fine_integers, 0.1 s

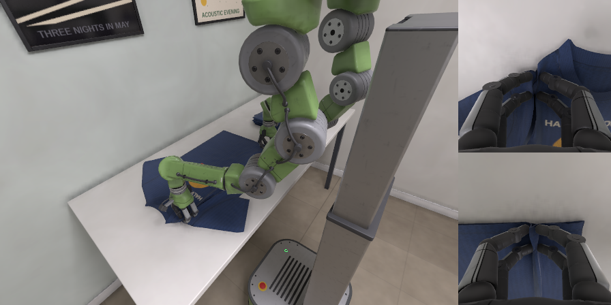R 396 -298 14, 0 0 -100, -100 1 0, 7, tips 18 -14 143, 18 9 142, -18 11 142, -18 -10 142. L 398 301 14, 0 0 -100, 100 -1 0, 11, tips 18 16 144, 18 -11 143, -18 -11 143, -18 11 143. Base. Camera -136 570 694, 57 -59 -57, -75 -65 -8
39627,-29807,1356,22122,-22298,-34,740,1842,-1437,14310,1842,903,14186,-1842,1066,14239,-1842,-992,14208,39812,30111,1391,22291,22108,-5,1065,1840,1550,14390,1842,-1114,14281,-1842,-1149,14267,-1842,1112,14287,0,0,0

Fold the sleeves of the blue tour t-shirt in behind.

39631,-29805,1303,22087,-22306,-29,1438,1842,-1738,14509,1842,1501,14482,-1842,1515,14487,-1842,-1442,14507,39832,30109,1331,22296,22113,-13,1607,1840,1800,14535,1842,-1614,14527,-1842,-1651,14513,-1842,1568,14536,1,4,0
